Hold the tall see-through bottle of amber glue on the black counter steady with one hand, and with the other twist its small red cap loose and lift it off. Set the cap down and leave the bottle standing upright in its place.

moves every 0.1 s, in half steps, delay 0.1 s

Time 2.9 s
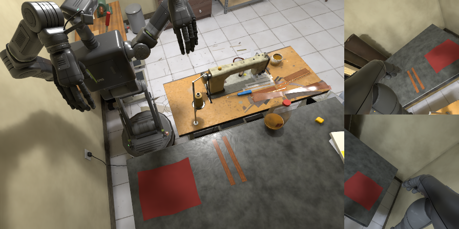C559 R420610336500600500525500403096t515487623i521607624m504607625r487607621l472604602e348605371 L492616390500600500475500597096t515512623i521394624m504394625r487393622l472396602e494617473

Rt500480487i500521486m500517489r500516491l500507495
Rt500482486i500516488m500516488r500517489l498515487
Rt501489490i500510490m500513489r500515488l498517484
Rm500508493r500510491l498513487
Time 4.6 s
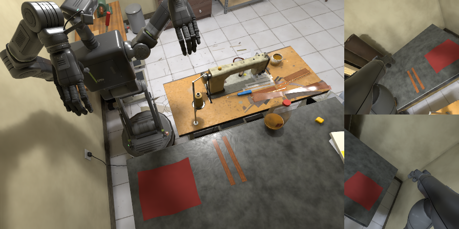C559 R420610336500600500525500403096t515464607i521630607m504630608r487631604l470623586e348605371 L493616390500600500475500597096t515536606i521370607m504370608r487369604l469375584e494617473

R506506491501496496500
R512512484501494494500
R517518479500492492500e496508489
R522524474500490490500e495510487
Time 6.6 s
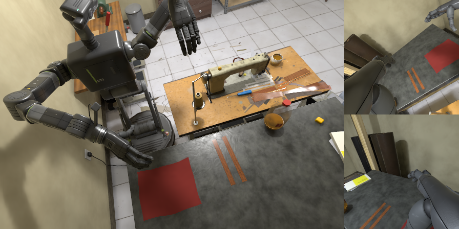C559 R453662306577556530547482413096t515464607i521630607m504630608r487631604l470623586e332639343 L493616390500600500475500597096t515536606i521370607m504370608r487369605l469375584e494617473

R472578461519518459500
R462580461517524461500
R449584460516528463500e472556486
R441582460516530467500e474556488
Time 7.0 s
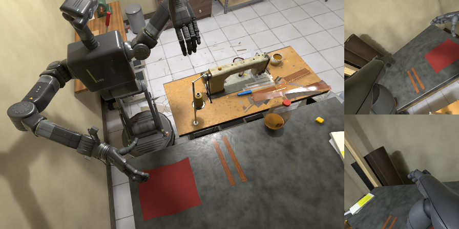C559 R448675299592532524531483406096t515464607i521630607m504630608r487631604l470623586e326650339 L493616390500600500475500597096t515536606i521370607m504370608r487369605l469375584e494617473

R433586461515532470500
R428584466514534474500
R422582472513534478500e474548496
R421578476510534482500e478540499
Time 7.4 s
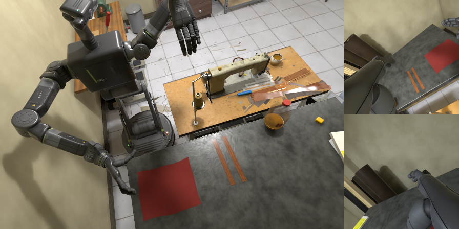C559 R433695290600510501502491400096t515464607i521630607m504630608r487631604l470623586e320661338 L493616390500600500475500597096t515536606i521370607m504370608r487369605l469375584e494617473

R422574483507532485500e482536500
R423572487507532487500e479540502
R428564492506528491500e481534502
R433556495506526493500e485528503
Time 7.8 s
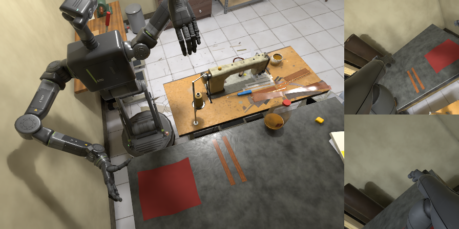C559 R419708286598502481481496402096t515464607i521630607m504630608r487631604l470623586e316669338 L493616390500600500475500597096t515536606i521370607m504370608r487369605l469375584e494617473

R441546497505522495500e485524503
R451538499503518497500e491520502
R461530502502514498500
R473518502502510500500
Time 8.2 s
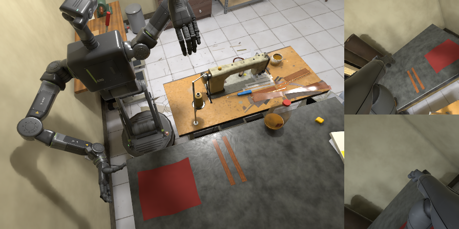C559 R408717285594500467467499406096t515464607i521630607m504630608r487631604l470623586e313673339 L493616390500600500475500597096t515536606i521370607m504370608r487369605l469375584e494617473

R485510501
hold
hold
hold
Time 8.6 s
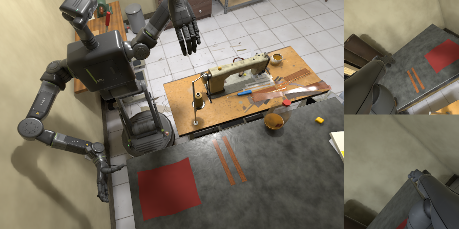C559 R405719285593501464464500407096t515464607i521630607m504630608r487631604l470623586e313674339 L493616390500600500475500597096t515536606i521370607m504370608r487369605l469375584e494617473

hold
hold
R496496501
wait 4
L500498500498498500500
L508498502498496502500
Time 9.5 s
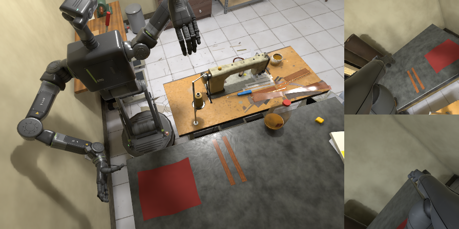C559 R405719285593501464464500407096t515464607i521630607m504630608r487631604l470623586e312673339 L493616390500600500474500597096t515536606i521370607m504370608r487369605l469375584e494617473

L518498504495492503500
R498498500 L528498504495486505500e502508511
L536500506492482507500e501510515
L545502508490480510500e504514517
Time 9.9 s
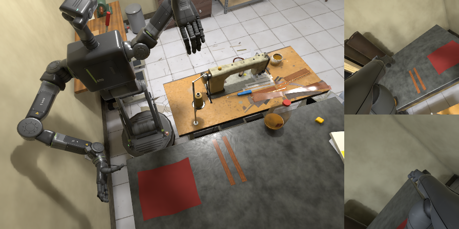C559 R405719285593501464464500407096t515464607i521630607m504630608r487631604l470623586e312673339 L497616390497600497467502594096t515536606i521370607m504370608r487369605l469375584e495619475

L556504508487476511500e508520520
L565508510487470513500e508524520
L573512514487468513500e509528523
L582518516484466515500e509532523
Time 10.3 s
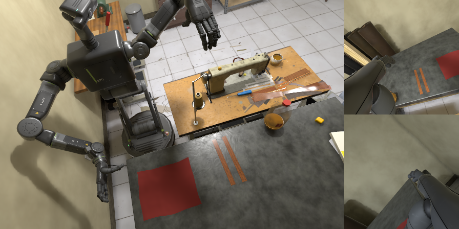C559 R405719285593501464464500407096t515464607i521630607m504630608r487631604l470623586e312673339 L510618392490599486450507586096t515536606i521370607m504370608r487369605l469375584e497624479

L590522520482464516500e511534525
L596530521482460518500e513540523
L597536524484460519500e514540521
L599546524484460519500e514544520
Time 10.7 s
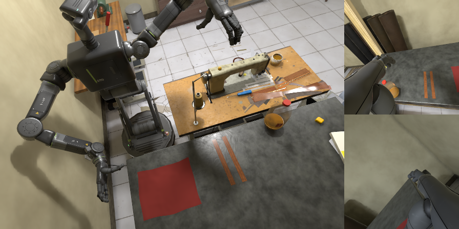C559 R405719285593501464464500407096t515464607i521630607m504630608r487631604l470623586e312673339 L529623395483594470428509569096t515536606i521370607m504370608r487369605l469375584e499632484

L603554523483458521500e513546517
L603564523483458521500e516550512
L602574521485458521500
L598582518485458521500
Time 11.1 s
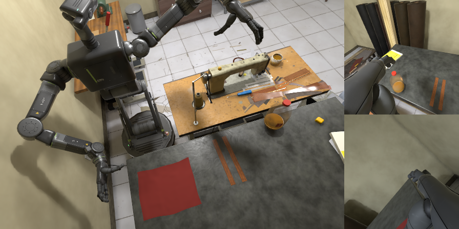C559 R405719285593501464464500407096t515464607i521630607m504630608r487631604l470623586e312673339 L553637400480585451409502541096t515536606i521370607m504370608r487369605l469375584e502642486

L595590513487460520500e519552498
L589594507488462518500e517552496
L580596501490464516500e516550491
L573600496493464515500e518548485
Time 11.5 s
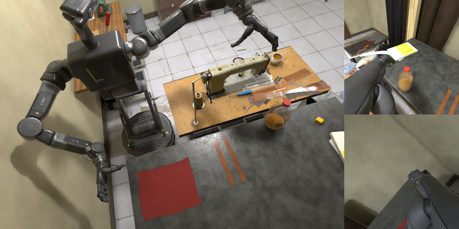C559 R405719285593501464464500407096t515464607i521630607m504630608r487631604l470623586e312673339 L572657402483577439402491515096t515536606i521370607m504370608r487369605l469375584e506652486

L566600490493466513500e519546480
L557596484493470511500e520542474
L550592478494474509500e519538471
L545584473497476505500e515532470
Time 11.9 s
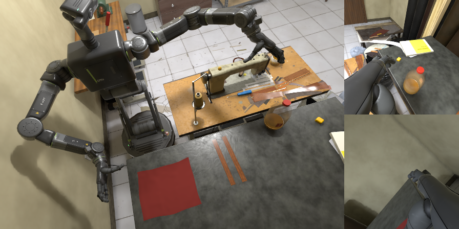C559 R405719285593501464464500407096t515464607i521630607m504630608r487631604l470623586e312673339 L586677398490572432402482495096t515536606i521370607m504370608r487369605l469375584e509662481

L539578470497478503500e515530469
L532570466498480500500e516526467
L528558465498482498500e516518465
L524550466499484496500e514512464
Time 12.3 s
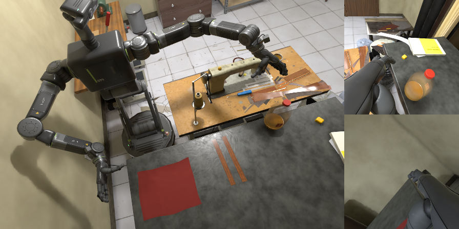C559 R405719285593501464464500407096t515464607i521630607m504630608r487631604l470623586e312673339 L593691393498571430403480483096t515536606i521370607m504370608r487369605l469375584e512667474

Re500500502 L522540466499486494500e510510465
L520532467500488492500e510506465
L518520467498490491500e509500467
L517518471500492492500
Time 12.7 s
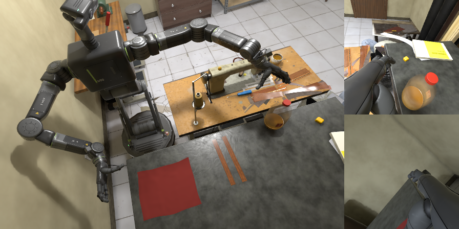C559 R405719285593501464464500407096t515464607i521630607m504630608r487631604l470623586e312674339 L599699386508571430405484474096t515536606i521370607m504370608r487369605l469375584e514668468

L516508475500494490500
L513502476499494487500
L511498480498496489500
L510494482498496489500e504496480
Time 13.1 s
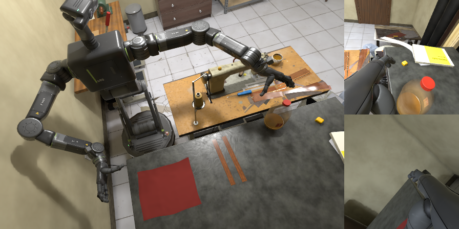C559 R405719285593501464464500407096t515464607i521630607m504630608r487631604l470623586e312674339 L603702380516569430405491470096t515536606i521370607m504370608r487369605l469375584e515668462

L509490486500496490500e504496482
L507490487500498492500e503496484
L507490489499500494500
L506490493499500494500
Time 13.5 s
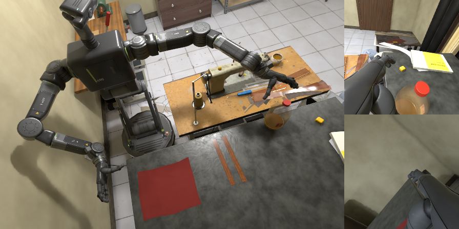C559 R405719285593501464464500407096t515464607i521630607m504630608r487631604l470623586e312673339 L605701377521568430405497468096t515536606i521370607m504370608r487369605l469375584e516667459

L503490495499498494500e501500494
L500492498499498496500
hold
hold
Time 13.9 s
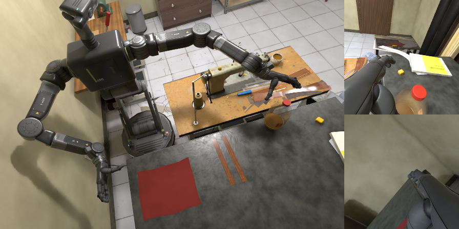C559 R405719285593501464464500407096t515464607i521630607m504630608r487631604l470623586e312673339 L606699375524567430405500468096t515536606i521370607m504370608r487369605l469375584e516667458

L498496502
hold
L498498500t500497503i500505504m500503503r500504503l501502503
L497510495t500491508i500511509m500509508r500510508l502507508
L498524489t500489509i500514510m500511509r500512510l502510510
L500542482t500490508i500507505m500511509r500510508l502509509
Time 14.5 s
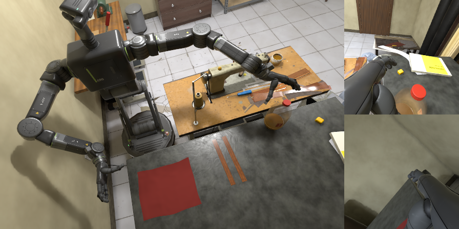C559 R405719285593501464464500407096t515464607i521630607m504630608r487631604l470623586e312673339 L607702374524567430405500468096t515529613i521380615m504378615r487378612l471382591e516667457

L503554476t500493505i500505503m500505504l501504503
L504560472m500501500l500502502
L504556474t501488504i500512505m500505500l500501501
L503550476t500504497i500500501m500501501
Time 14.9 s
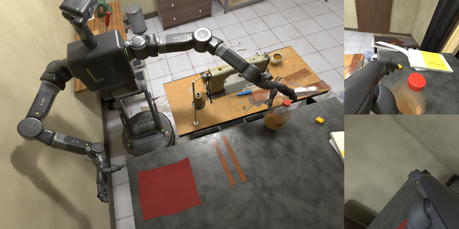C559 R405719285593501464464500407096t515464607i521630607m504630608r487631604l470623586e312673339 L608714369524567430405500468096t515519619i521387619m504384618r487383616l472387596e517670449

L504540480t500503498
L503530484t500490503i500504501m500502501
L500518490t500501500i500499499m500500501
L497508495t500503499m500499500
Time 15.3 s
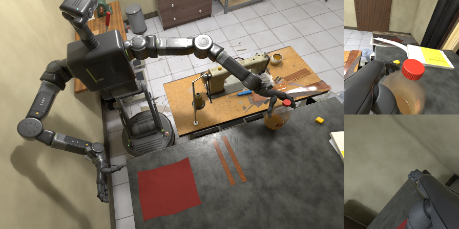C559 R405719285593501464464500407096t515464607i521630607m504630608r487631604l470623586e312673339 L609722365524567430405500468096t515515620i521390621m504386620r487383616l472387596e516673442

Lt500508497
Lt500504498
L498496502
hold
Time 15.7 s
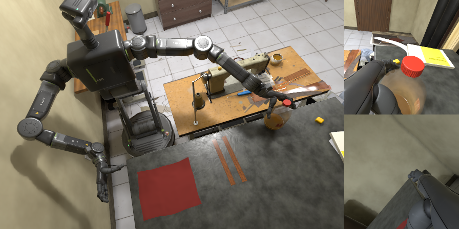C559 R405719285593501464464500407096t515464607i521630607m504630608r487631604l470623586e312673339 L609722365524567430405500468096t515523617i521385619m504384620r487383616l472387596e516673442

hold
hold
Lt501500500
L495494503t501499500
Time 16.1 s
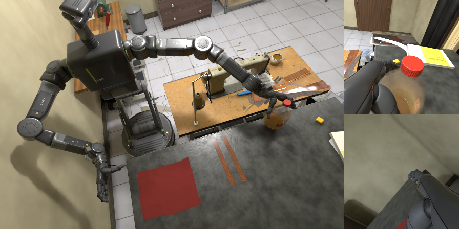C559 R405719285593501464464500407096t515464607i521630607m504630608r487631604l470623586e312673339 L609722365524567430405500468096t516524617i521385619m504384620r487383616l472387596e516673442

hold
L495494503t501499500
Lt500499501
Lt499499501
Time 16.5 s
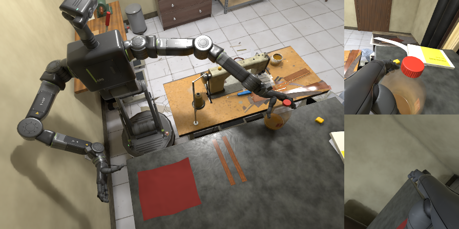C559 R405719285593501464464500407096t515464607i521630607m504630608r487631604l470623586e312673339 L609722365524567430405500468096t517522617i521385619m504384620r487383616l472387596e516673442

hold
Lt499496502i500505503m500506503r500506503l500505504
Lt499491505i500510506m500512505r500511506l500510507
Lt500489506i500512506m500512505r500512505l500510507
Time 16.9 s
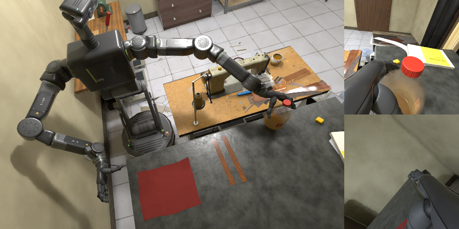C559 R405719285593501464464500407096t515464607i521630607m504630608r487631604l470623586e312673339 L609722365524567430405500468096t515518620i521389622m504390623r487389619l472392600e516673442

Lt500495503i500513504m500511503r500511502l500510506
L498496502t500506496i500502501m500507501r500506500l501507504
Li500499500m500505500r500505500l501503502
Lt501501499i500499500m500499500r500503500l500501501
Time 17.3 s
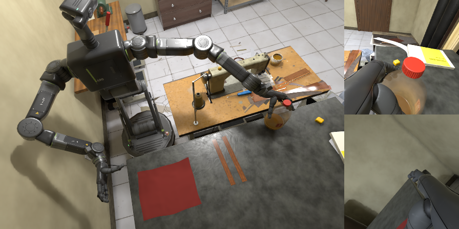C559 R405719285593501464464500407096t515464607i521630607m504630608r487631604l470623586e312673339 L609722365524567430405500468096t515521618i521394624m504401625r488401621l473402606e516673442

Lt500479507i499509502m500502500
Lt501462508i499518504m500508500
Lt502450505i499525504m500512500r500501500
Li499526504m500512500
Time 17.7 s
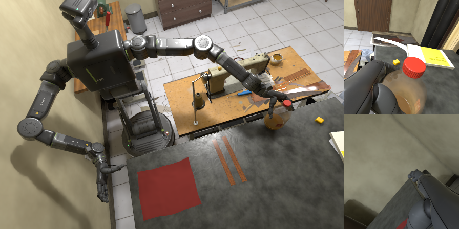C559 R405719285593501464464500407096t515464607i521630607m504630608r487631604l470623586e312673339 L609722365524567430405500468096t515511623i521398625m504403625r488402621l472402606e516673442

Lt501457502
Lt501457502
hold
hold
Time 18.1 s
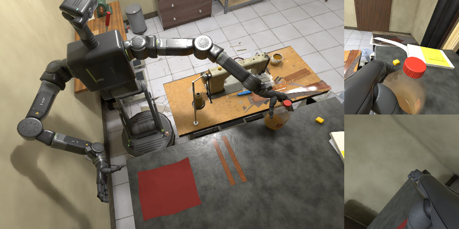C559 R405719285593501464464500407096t515464607i521630607m504630608r487631604l470623586e312673339 L609722365524567430405500468093t515510623i521400626m504404626r488403621l472402606e516673442

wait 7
Lt501459502m500509500
hold
hold
L496484501
L496466501
L498444502
L495428503
L486412497t504460503
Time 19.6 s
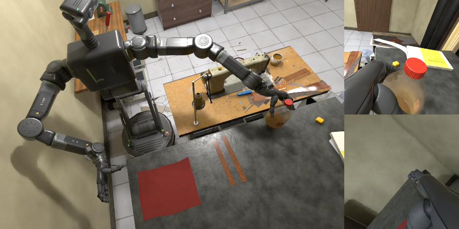C559 R405719285593501464464500407096t515464607i521630607m504630608r487631604l470623586e312673339 L609715365524567430405500468093t513510623i521400626m504404626r488403621l472402606e517671445

L474406486
L453416471
L439436460e500482508
L441456460e502486500
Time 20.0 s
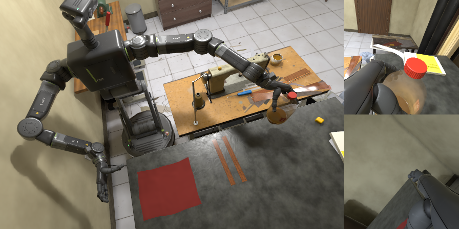C559 R405719285593501464464500407096t515464607i521630607m504630608r487631604l470623586e312673339 L603698361524567430405500468093t514511623i521401626m504405626r488403621l472402606e517667447

L454470469e501490496
L473484484
hold
Lt503461503m500509501
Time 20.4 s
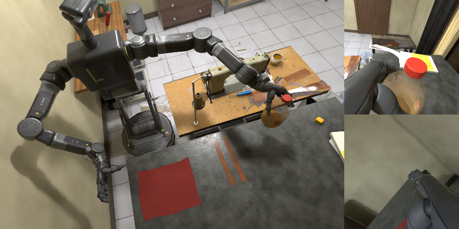C559 R405719285593501464464500407096t515464607i521630607m504630608r487631604l470623586e312673339 L595694355524567430405500468093t514511623i521401626m504405626r488403621l472402606e517665447

hold
hold
hold
Re500500500 Le500492498
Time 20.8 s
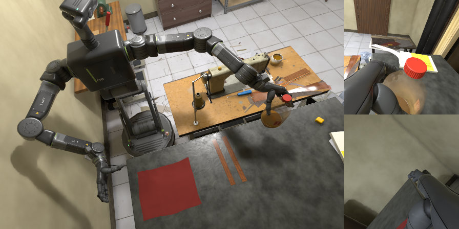C559 R405719285593501464464500407096t515464607i521630607m504630608r487631604l470623586e312673339 L596694355524567430405500468093t514511623i521401626m504405626r488403621l472402606e517665447

hold
Re500500500 Le498482498
hold
Re500500500 Le498480498
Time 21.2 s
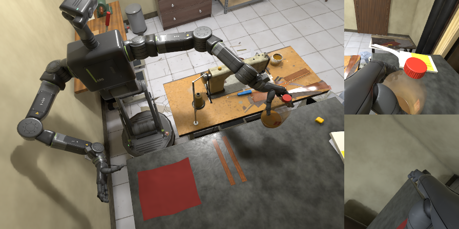C559 R405719285593501464464500407096t515464607i521630607m504630608r487631604l470623586e312673339 L596694355524567430405500468093t514511623i521401626m503405626r488403621l472402606e517663447

Le496478499
hold
Lt503462503e497480497
Le497476495
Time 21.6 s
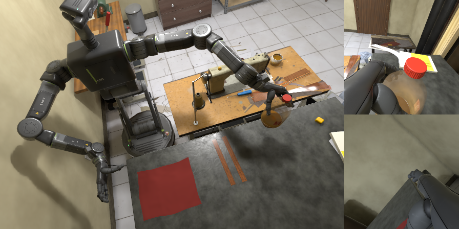C559 R405719285593501464464500407096t515464607i521630607m504630608r487631604l470623586e312674339 L596694355524567430405500468093t515511623i521401626m503405626r488403621l472402606e516659447

hold
hold
hold
L478490489
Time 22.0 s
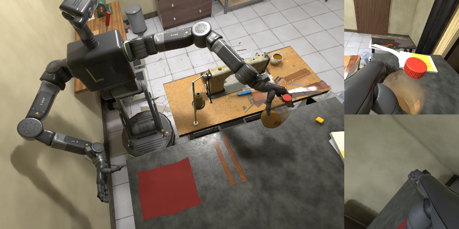C559 R405719285593501464464500407096t515464607i521630607m504630608r487631604l470623586e312674339 L596694355524567430405500468093t515511623i521401626m503405626r488403621l472402606e516657446

L457486474
L432478456e501502488
L416476446e500504484
L407474440e500502473
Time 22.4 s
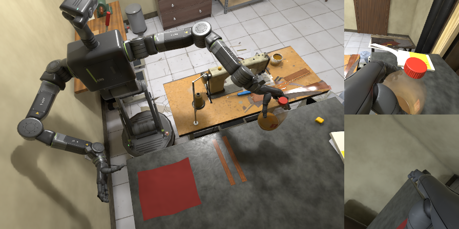C559 R405719285593501464464500407096t515464607i521630607m504630608r487631604l470623586e312674339 L586691348524567430405500468093t515511623i521401626m503405626r488403621l472402606e516657445

L407474438e496488462
L405476438
L409476441
L406476442
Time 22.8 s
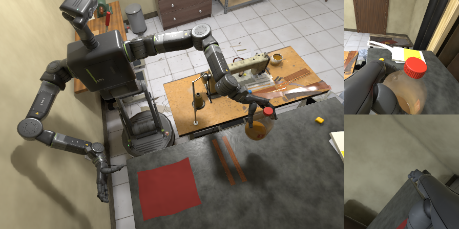C559 R405719285593501464464500407096t515464607i521630607m504630608r487631604l470623586e312674339 L568687335524567430405500467093t515511623i521401626m503405626r488403621l472402606e515654437

L402480441
L402486445e484476445
L401486447500502500500e480472442
L403490450500508500500e481478449
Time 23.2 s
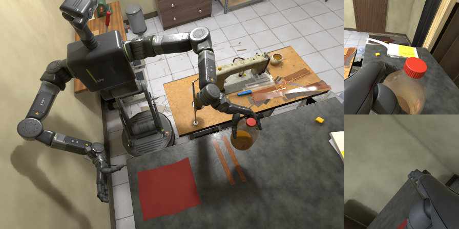C559 R405719285593501464464500407096t515464607i521630607m504630608r487631604l470623586e312673339 L548684323524567430405500468093t515511623i521401626m503405626r488403621l472402606e512650426

L400492451500514500500e483488457
L402494454500518500500t501462503i498523503e484490464
L397496455500522500500e484492464
L397500457500524500500e483492466
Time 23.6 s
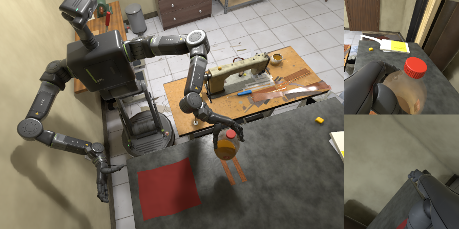C559 R405719285593501464464500407096t515464607i521630607m504630608r487631604l470623586e312674339 L528684312517567428403500477093t515511623i520401626m503405626r488403621l472402606e508647418

L397502457498524500500e482492463
L398502459498522500500e478492460
L398502459498522502500e477496458
L397504459500524502500e475496457
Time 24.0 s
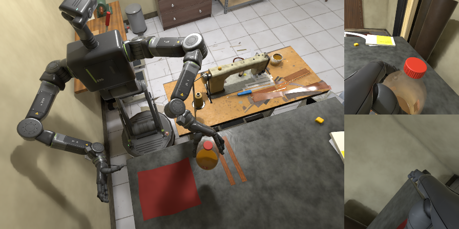C559 R405719285593501464464500407096t515464607i521630607m504630608r487631604l470623586e312674339 L507685303505566425400500493093t514511623i520401626m503405626r488403621l472402606e504646410

L398504459500522500500e471496455
L398504461500522500500e468498452
L398504461498522500500e466502451
L398504459498524500500e463500453
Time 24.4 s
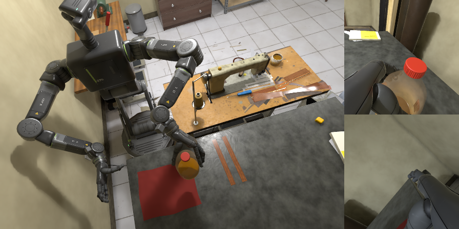C559 R405719285593501464464500407096t515464607i521630607m504630608r487631604l470623586e312674339 L483687293491566425401500511093t514511623i520401626m503405626r488403621l472402606e498645400

L400508459500522500500e461504452
L398510461500522502500e457504452
L400516461498522502500e456510451
L402524462498524500500e455514453
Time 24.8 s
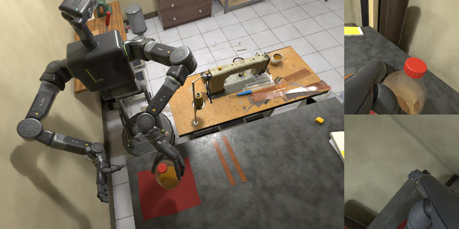C559 R405719285593501464464500407096t515464607i521630607m504630608r487631604l470623586e312674339 L462690284479566427404499527093t514511623i520401626m503405626r488403621l472402606e489646391

L407534465498522500500e457522456
L422550472500520500500e464532461
L437564478500520500500e472540469
L462566487498516500500e482542478
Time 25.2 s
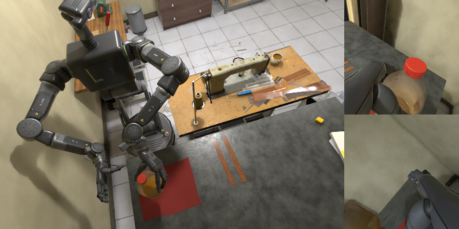C559 R405719285593501464464500407096t515464607i521630607m504630608r487631604l470623586e312673339 L445700277469566431409500541093t514511623i520401626m503405626r488403621l472402606e482652383

L479562495498512502500e491538486
L485546501e494530490
L491532502500502500500e495532493
L495516503
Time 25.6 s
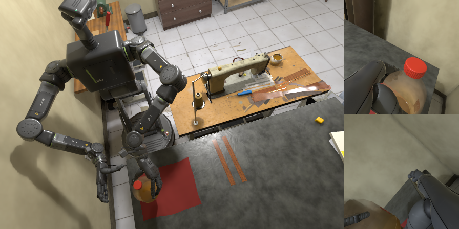C559 R405719285593501464464500407096t515464607i521630607m504630608r487631604l470623586e312674339 L441710276465565432411500546093t514511623i520401626m503405627r488403621l472402606e480659380

hold
hold
hold
hold
